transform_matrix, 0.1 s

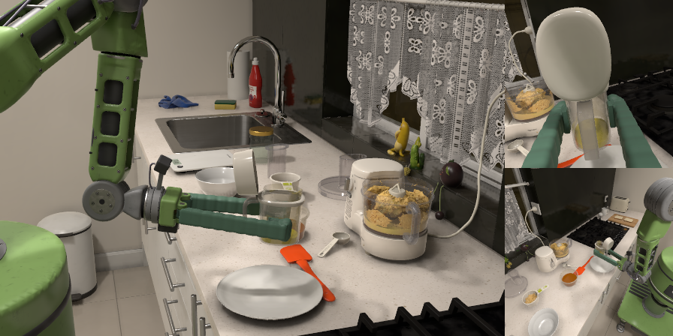R 187 -540 151, -30 -94 -12, -95 31 -3, 57. Camera -768 -214 580, 91 -26 -31, -28 -96 0
matrix: -0.065 -0.950 -0.304 0.187 -0.110 0.309 -0.944 -0.540 0.992 -0.028 -0.125 0.151; gripper: 0.057

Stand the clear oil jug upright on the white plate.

matrix: -0.030 -0.948 -0.316 0.176 -0.086 0.317 -0.944 -0.523 0.996 -0.001 -0.091 0.111; gripper: 0.045
